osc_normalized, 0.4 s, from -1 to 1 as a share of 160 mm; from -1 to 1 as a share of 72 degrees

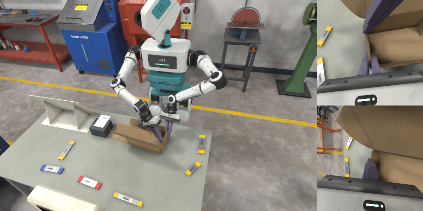R 566 104 895, 16 49 -86, -7 -86 -51, 0. L 487 117 840, 52 -5 -85, -10 -100 0, 9. Base. Camera 1276 380 1869, -70 -27 -67, -30 95 -7

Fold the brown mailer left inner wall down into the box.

[0.000, 0.000, -0.007, 0.000, 0.000, 0.000, 0.97, 0.006, 0.004, -0.018, 0.000, 0.000, 0.000, 0.87, 0.000, 0.000, 0.000]
